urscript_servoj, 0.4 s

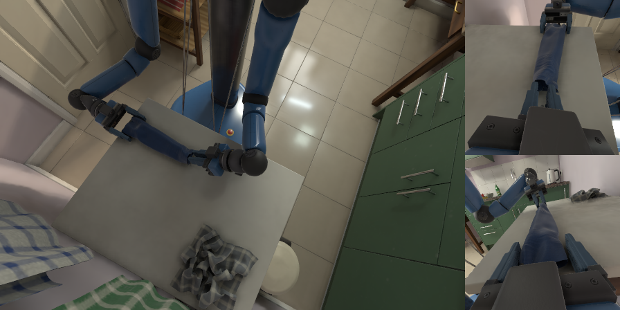R joints 16 4 89 89 -106 -87, 449 -99 795, 0 100 -3, 100 0 0, 82. L joints 19 5 116 63 -113 -82, 454 153 828, 15 -81 -57, -98 -3 -21, 18. Torso joints 515. Base. Camera 606 305 1521, -30 -6 -95, -44 89 8
servoj([0.2817, 0.0763, 1.5557, 1.5530, -1.8514, -1.5165]) # right
rq_move(32) # right
servoj([0.3332, 0.0887, 2.0294, 1.0917, -1.9798, -1.4332]) # left
rq_move(205) # left
set_torso([0.515])
set_base([0.000, 0.000, 0.0000])

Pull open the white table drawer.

servoj([0.3818, 0.0918, 1.5467, 1.5598, -1.9271, -1.5106]) # right
servoj([0.4167, 0.0738, 2.0523, 1.1161, -1.9755, -1.5489]) # left
rq_move(197) # left
